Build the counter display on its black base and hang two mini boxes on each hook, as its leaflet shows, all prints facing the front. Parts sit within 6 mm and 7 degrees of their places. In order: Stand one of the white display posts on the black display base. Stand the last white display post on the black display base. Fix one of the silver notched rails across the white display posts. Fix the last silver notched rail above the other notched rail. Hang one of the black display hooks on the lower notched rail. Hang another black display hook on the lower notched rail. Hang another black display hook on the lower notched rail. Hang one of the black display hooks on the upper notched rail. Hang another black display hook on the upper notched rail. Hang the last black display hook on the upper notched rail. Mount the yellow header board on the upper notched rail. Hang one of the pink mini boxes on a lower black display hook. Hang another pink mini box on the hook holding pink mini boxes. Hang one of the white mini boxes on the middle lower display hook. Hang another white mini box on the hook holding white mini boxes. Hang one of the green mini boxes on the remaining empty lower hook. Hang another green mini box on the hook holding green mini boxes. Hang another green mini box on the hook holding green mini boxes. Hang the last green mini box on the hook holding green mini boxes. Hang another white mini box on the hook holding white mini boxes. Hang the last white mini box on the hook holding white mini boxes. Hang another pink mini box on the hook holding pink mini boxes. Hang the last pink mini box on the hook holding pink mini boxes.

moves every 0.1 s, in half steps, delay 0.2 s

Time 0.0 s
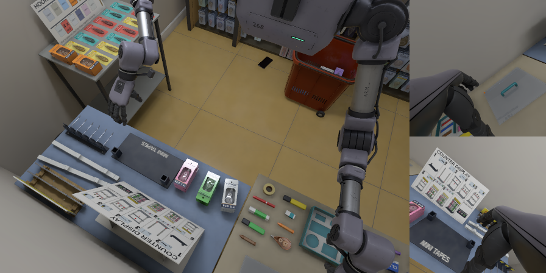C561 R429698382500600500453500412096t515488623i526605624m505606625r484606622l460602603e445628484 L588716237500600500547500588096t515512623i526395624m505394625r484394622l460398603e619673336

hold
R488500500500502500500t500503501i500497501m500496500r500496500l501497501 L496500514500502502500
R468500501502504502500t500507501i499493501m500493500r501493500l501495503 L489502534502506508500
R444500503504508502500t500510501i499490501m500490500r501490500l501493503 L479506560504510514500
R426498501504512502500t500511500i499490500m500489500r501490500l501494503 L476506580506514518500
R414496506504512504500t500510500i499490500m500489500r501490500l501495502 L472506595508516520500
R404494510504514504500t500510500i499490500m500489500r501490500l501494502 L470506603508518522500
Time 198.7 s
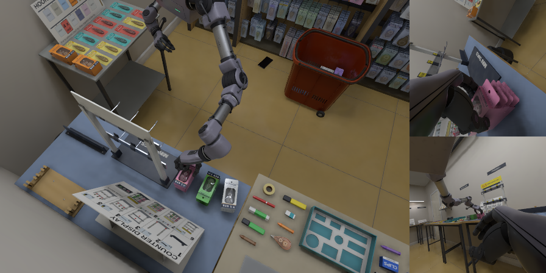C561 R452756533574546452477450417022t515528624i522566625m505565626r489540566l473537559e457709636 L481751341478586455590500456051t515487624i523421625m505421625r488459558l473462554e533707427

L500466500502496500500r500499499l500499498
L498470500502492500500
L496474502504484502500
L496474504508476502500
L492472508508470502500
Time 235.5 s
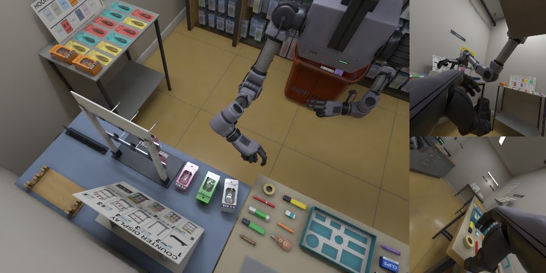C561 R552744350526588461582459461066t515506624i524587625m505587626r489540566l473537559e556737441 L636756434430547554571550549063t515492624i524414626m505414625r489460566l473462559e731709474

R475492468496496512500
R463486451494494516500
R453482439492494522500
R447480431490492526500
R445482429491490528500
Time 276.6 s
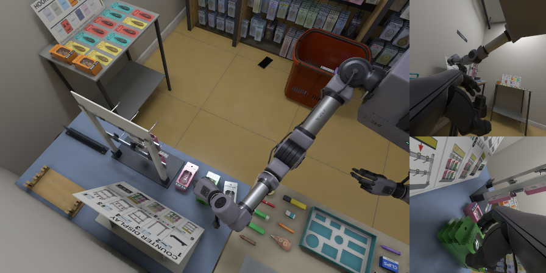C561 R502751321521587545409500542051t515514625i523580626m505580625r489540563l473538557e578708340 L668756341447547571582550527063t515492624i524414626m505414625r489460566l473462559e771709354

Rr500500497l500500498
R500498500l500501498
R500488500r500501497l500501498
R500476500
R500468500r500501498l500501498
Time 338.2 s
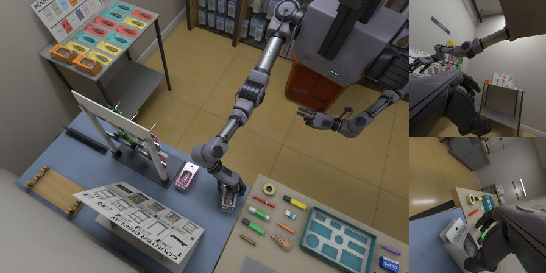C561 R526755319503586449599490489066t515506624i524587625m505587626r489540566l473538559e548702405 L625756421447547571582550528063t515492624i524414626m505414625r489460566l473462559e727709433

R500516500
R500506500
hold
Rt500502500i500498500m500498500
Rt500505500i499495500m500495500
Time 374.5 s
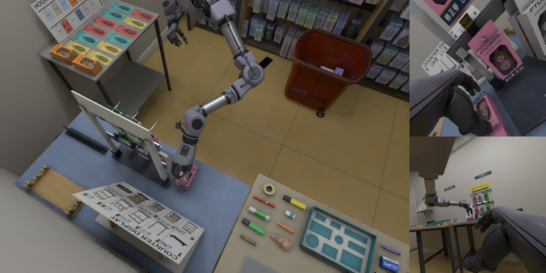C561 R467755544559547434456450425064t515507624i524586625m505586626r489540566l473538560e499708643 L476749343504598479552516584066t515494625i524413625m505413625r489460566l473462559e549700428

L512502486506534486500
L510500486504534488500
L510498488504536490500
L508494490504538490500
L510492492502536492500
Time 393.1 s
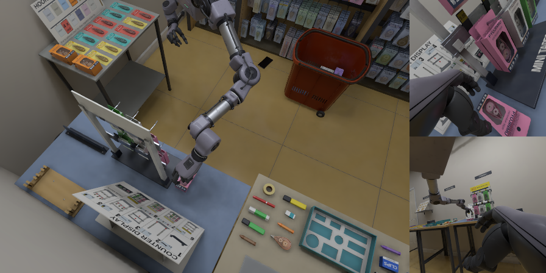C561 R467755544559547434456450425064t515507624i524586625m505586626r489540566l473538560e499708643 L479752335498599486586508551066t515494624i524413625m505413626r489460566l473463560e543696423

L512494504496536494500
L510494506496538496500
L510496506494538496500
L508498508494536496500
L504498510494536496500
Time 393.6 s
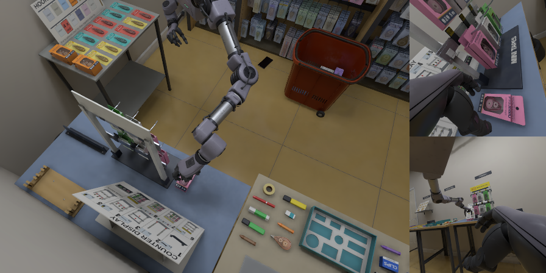C561 R467755544559547434456450425064t515507624i524586625m505586626r489540566l473538560e499708643 L482750336499598482598505518066t515494624i524413625m505413626r489460566l473463560e541693420

L500500510494538498500
L496504510492538498500
L494510512492536498500
L492516512492536498500
L494522510492532500500
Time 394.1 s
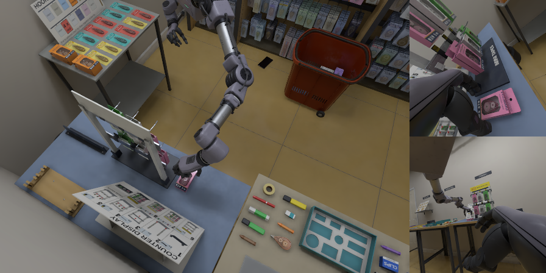C561 R467755544559547434456450425064t515507624i524586625m505586626r489540566l473538560e499708643 L482750338493597476598502482066t515494624i524413625m505413626r489460566l473463560e536694418

L494524508492528500500
L498522506492522498500
L500516506496514498500
L500508502498506500500
L500504500498502500500
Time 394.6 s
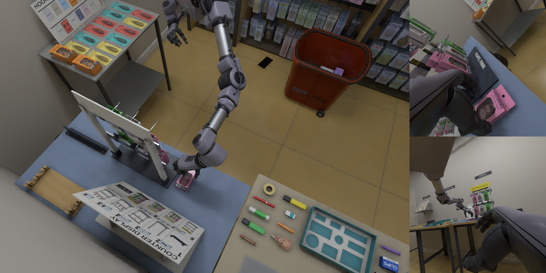C561 R467755544559547434456450425064t515507624i524586625m505586626r489540566l473538560e499708643 L481756341487595472590500457066t515494624i524413625m505413626r489460566l473463560e528697418

hold
L500502500
hold
hold
hold
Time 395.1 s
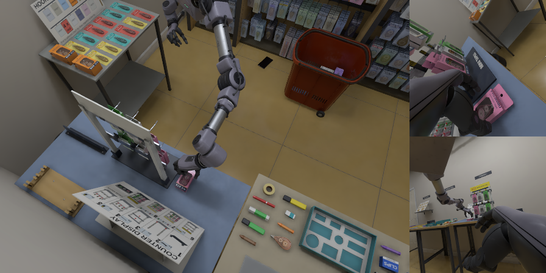C561 R467755544559547434456450425064t515507624i524586625m505586626r489540566l473538560e499708643 L481757341487595471590499456066t515494624i524413625m505413626r489460566l473463560e528698418

L502510498502504500500
L502520498502506500500
L498524500502504500500
L500526500
L500526500
L500522500
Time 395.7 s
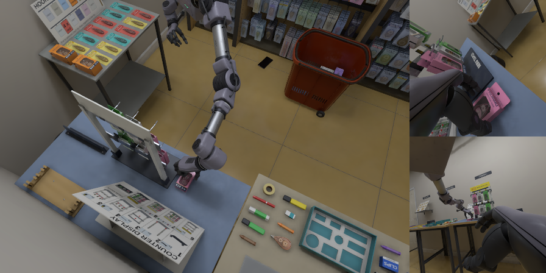C561 R467755544559547434456450425064t515507624i524586625m505586626r489540566l473538560e499708643 L481760341486595473588500453066t515494624i524413625m505413626r489460566l473463560e522698417

L500512500
hold
L500502500
Lt500497500i500504500m500504500
Lt500495500i499505500m500505500
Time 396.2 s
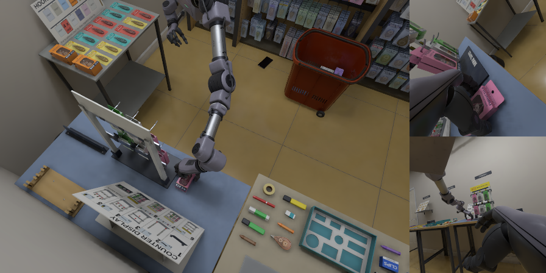C561 R467755544559547434456450425064t515507624i524586625m505586626r489540566l473538560e499708643 L481764341486595473588500453066t515494624i524413625m505413626r489460566l473463560e518699417

Lm500505500
Lt500496500i499505500m500505500
Lt500496500i499505500m500505500
Lt500496500i500505500m500505500
Lt500501500i500505500m500500499
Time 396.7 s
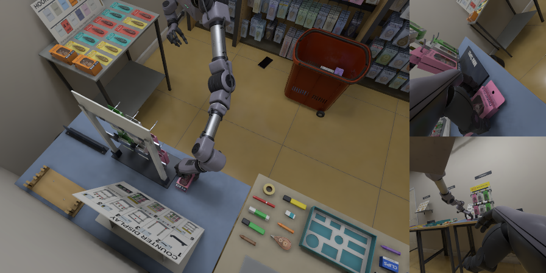C561 R467755544559547434456450425064t515507624i524586625m505586626r489540566l473538560e499708643 L481764341486595473588500453056t515489625i524416625m505419626r489460566l473463560e518699417

Li500505500
Li500505500
hold
Lt500499500i500501500
Lt500493500i500502500m500502500r500500499l500500499
Lt501487499i500505500m500505500r500500497l500500497
Lt501485498i499507499m500507499
Li499508499r500500497l500500497
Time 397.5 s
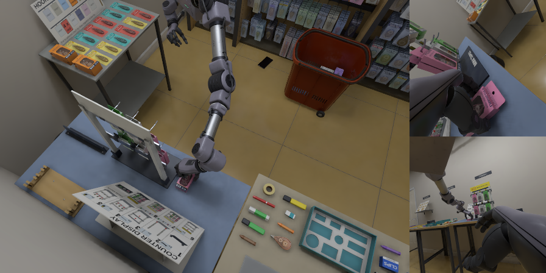C561 R467755544559547434456450425064t515507624i524586625m505586626r489540566l473538560e499708643 L481764341486595473588500453053t515488625i523420625m505420625r489460565l473463559e518699417

Lt501486498i499510499m500509498r500500497l500500498
Ll500500498
Lr500500497l500500498
Lm500508499l500499498
L502494500r500499497l500499498
L502480500
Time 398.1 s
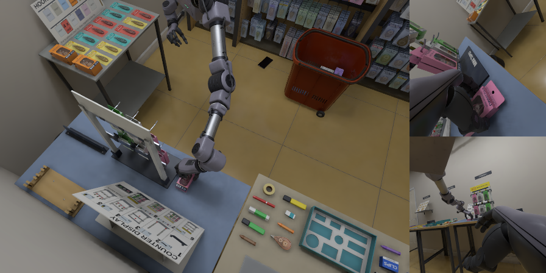C561 R467755544559547434456450425064t515507624i524586625m505586626r489540566l473538560e499708643 L481764341486595473588500453051t515486624i523421625m505421625r489459560l473463555e518699417

L500468498r500499498l500499498
L500464498
L500468498502496500500
L500472498504488498500r500499499l500499499
L500476498506482496500
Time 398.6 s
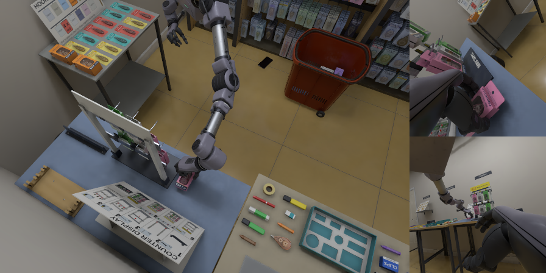C561 R467755544559547434456450425064t515507624i524586625m505586626r489540566l473538560e499708643 L481759340486595473588500453051t515487624i523422625m505422625r488458557l473461552e523698417

L502476498508474492500
L502480498508468492500
L502486500506466492500
L500492502506464492500
L500498504504464492500
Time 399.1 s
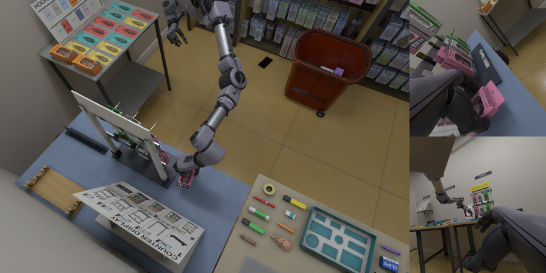C561 R467755544559547434456450425064t515507624i524586625m505586626r489540566l473538560e499708643 L482752340496597476596497472051t515487624i523422625m505422625r488457556l472460551e530697418

L500504506504464492500
L502506508504464492500
L500506508502464494500
L498508510500462496500
L496510514500462496500
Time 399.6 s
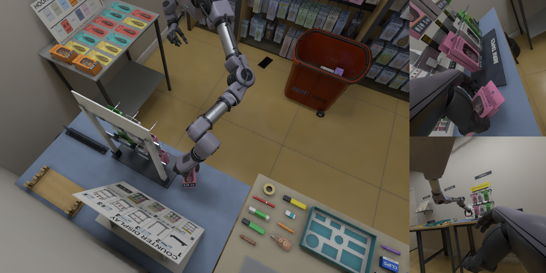C561 R467755544559547434456450425064t515507624i524586625m505586626r489540566l473538560e499708643 L483752342512598482599489505051t515487624i523422625m505422625r488457556l472460551e538696420

L494510516500462498500
L494508518498462500500
L494508518496462500500
L494508520496462500500
L494508524496464502500
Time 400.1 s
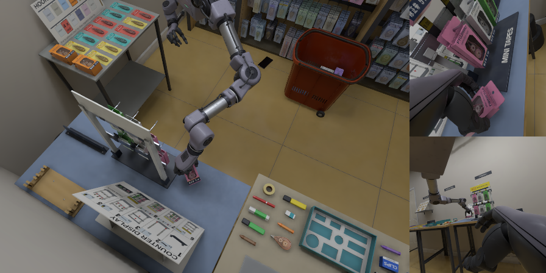C561 R467755544559547434456450425064t515507624i524586625m505586626r489540566l473538560e499708643 L482754346520597488591486540051t515487624i523422625m505422625r488457556l472460551e545696423

L494506526494464504500
L496506526494464506500
L495504528494462508500
L495502530492462508500
L493498532492464510500
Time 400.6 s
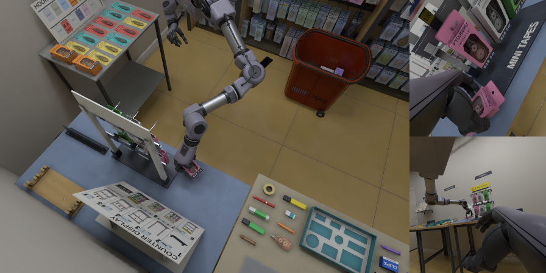C561 R467755544559547434456450425064t515507624i524586625m505586626r489540566l473538560e499708643 L481756352521597490572491569051t515487624i523422625m505422625r488457556l472460551e550697426

L489494532492466512500
L487488532490468516500
L485486532488468518500
L485480532488470518500
L483478532490472520500
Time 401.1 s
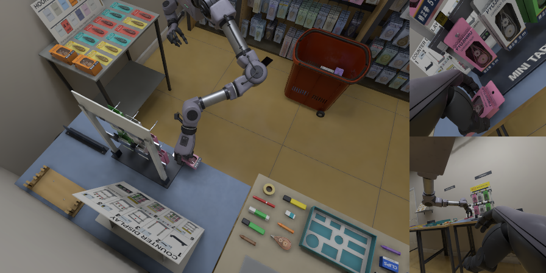C561 R467755544559547434456450425064t515507624i524586625m505586626r489540566l473538560e499708643 L478755361513598488545504589051t515487624i523422625m505422625r488457556l472460551e554699430

L481472530488472522500
L483470530488474524500
L483468532488474526500
L487468530488476524500
L487464528488476526500
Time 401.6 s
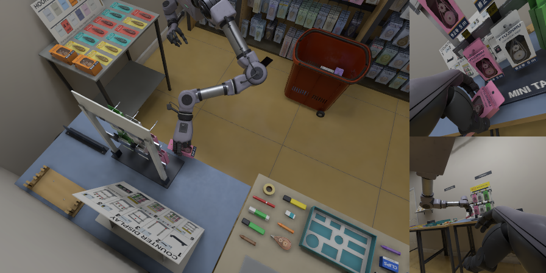C561 R467755544559547434456450425064t515507624i524586625m505586626r489540566l473538560e499708643 L472748369497598479517521596051t515487624i523422625m505422625r488457556l472460551e555705434

L488462526488476526500
L490460524489478528500
L492458522489478528500
L496458518489478528500
L496458516489478528500
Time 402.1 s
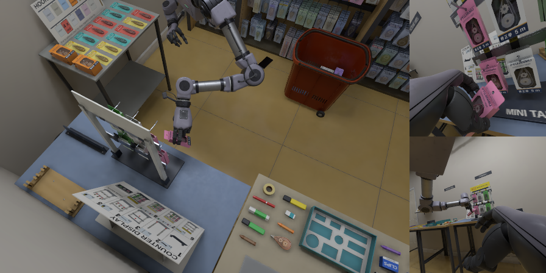C561 R467755544559547434456450425064t515507624i524586625m505586626r489540566l473538560e499708643 L468737376479592466488533594051t515487624i523422625m505422625r488457556l472460551e554713440

L498456514489478528500
L498458512489480528500
L500458510489480528500
L502458508489480528500
L502456508489480530500
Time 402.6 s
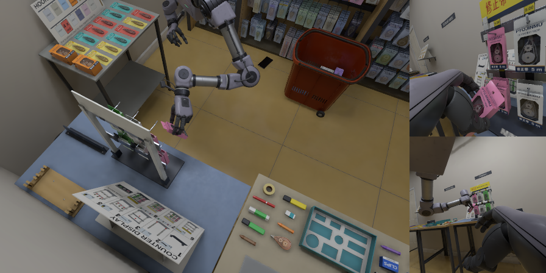C561 R467755544559547434456450425064t515507624i524586625m505586626r489540566l473538560e499708643 L467725380464579450460535585051t515487624i523422625m505422625r488457556l472460551e550721446

L504458506489480530500
L504460504489480530500
L502462502489480530500
L502462500489480530500
L502464498489482530500
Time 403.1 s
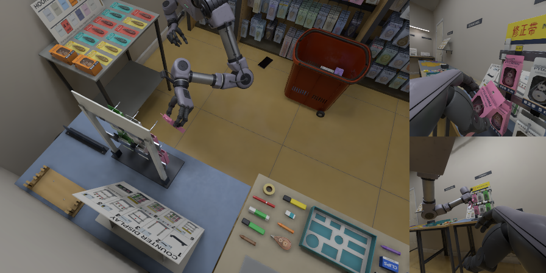C561 R467755544559547434456450425064t515507624i524586625m505586626r489540566l473538560e499708643 L467713382455562435436529572051t515487624i523422625m505422625r488457556l472460551e543727449

L500468492489482530500
L496472486489480530500
L492478482491482530500
L488484478491486528500
L488492474492490520500
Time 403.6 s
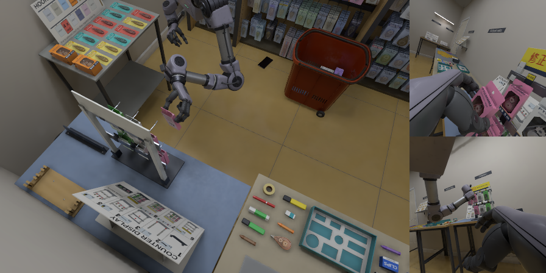C561 R467755544559547434456450425064t515507624i524586625m505586626r489540566l473538560e499708643 L467702379453540421418514556051t515487624i523422625m505422625r488457556l472460551e532733452

L488496476496494512500
L490498478498496506500
L490500480
L490500484
L494500490
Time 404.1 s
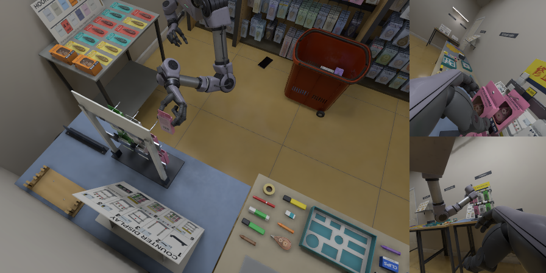C561 R467755544559547434456450425064t515507624i524586625m505586626r489540566l473538560e499708643 L464699373455528415412502548051t515487624i523422625m505422625r488457556l472460551e523735451

hold
L500500498
hold
hold
hold
hold
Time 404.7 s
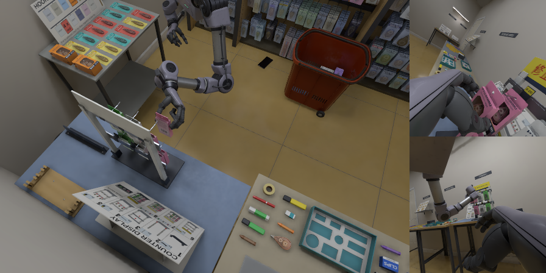C561 R467755544559547434456450425064t515507624i524586625m505586626r489540566l473538560e499708643 L463699370455528415412502548051t515487624i523422625m505422625r488457556l472460551e521735450

L494490490504500498500
L488480480508502498500
L488482480508502498500t500485498i500508499m500508497
L492492486
L494498490
L494500490
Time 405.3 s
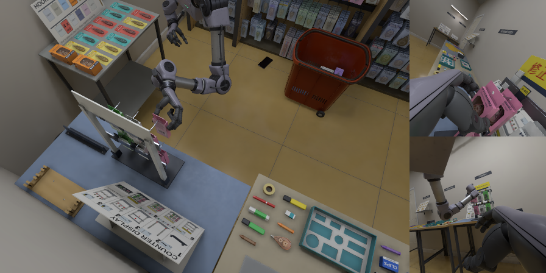C561 R467755544559547434456450426064t515507624i524586625m505586626r489540566l473538560e499708643 L461697367454532417413501549051t515487624i523422625m505422625r488457556l472460551e518733446

L494502488
L492504486
L492504484
L492504484
L490502480t502485498
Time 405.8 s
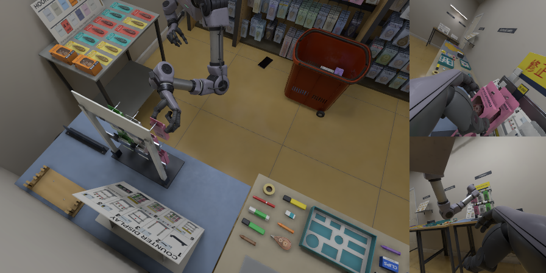C561 R467755544559547434456450425064t515507624i524586625m505586626r489540566l473538560e499708643 L459697364454533417413501549051t514487624i523422625m505422624r488457556l472460551e515732445

L488502478
L488500480
L488500482
L494500490
L498500496
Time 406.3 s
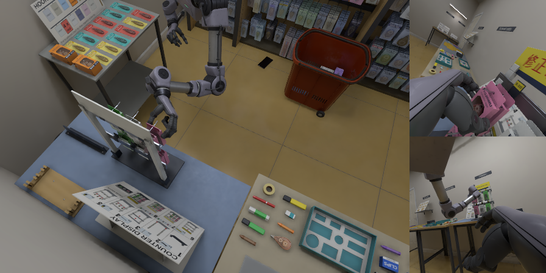C561 R467755544559547434456450425064t515507624i524586625m505586626r489540566l473538560e499708643 L456698359454533417413501549051t514487624i523422625m505422624r488457556l472460551e511731444

hold
hold
hold
Lt501492500i500504500m500504500
Lt499500500i500501500m500501500
Lt500501500i500499500m500499500
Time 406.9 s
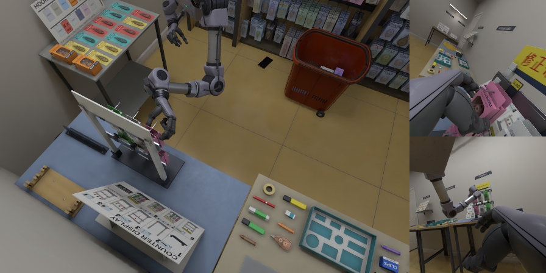C561 R467755544559547434456450425064t515507624i524586625m505586626r489540566l473538560e499708643 L455698357454533417413501549051t515487624i523422625m505422624r488457556l472460551e510731443

hold
Lt500500499i500499500m500499500
Lt500501500i500499500m500499500
Lt500504500i501495500m500495500
Li501494500m500495500r500502505l500501504
Lt500502500r500501505
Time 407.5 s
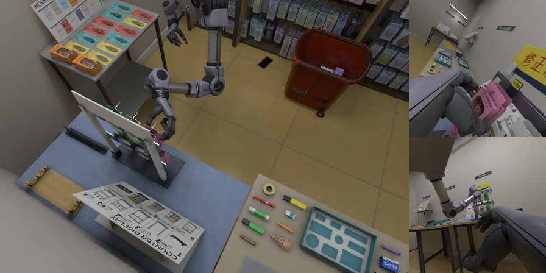C561 R467755544559547434456450425064t515507624i524586625m505586626r489540566l473538560e499708643 L455698357454533417413501549056t515490624i524420625m505420625r488457556l472460551e510731443

Li500498500r500501505l500501505
L506500510t500499501m500499501r500501505l500501504
L514500526r500501505l500501504
L525500544l500501503
L533500557
